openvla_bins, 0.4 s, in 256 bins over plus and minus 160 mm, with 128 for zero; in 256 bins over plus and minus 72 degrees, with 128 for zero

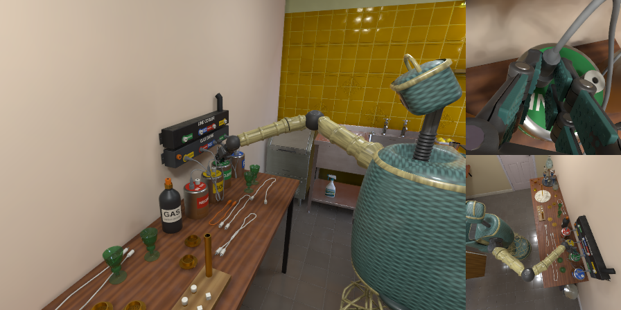R -91 26 1617, -41 41 81, 83 -20 52, 16. Base. Camera 804, 1 -94 -35

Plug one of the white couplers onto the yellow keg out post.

128 128 128 128 128 128 67 128 128 128
